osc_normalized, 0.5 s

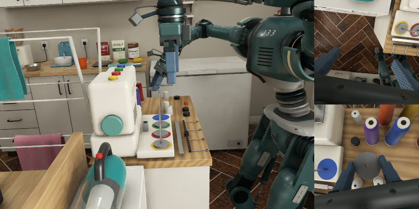R 492 -284 131, 50 7 -86, 14 -99 0, 51. L 501 306 328, 0 0 -100, -25 -97 0, 110. Base. Camera 618 960 480, -10 -94 -33, -99 13 -5

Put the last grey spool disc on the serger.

[-0.021, 0.622, 0.356, 0.008, 0.007, -0.111, 0.16, 0.000, 0.000, 0.000, 0.000, 0.000, 0.000, -1.00, 0.000, 0.000, 0.000]
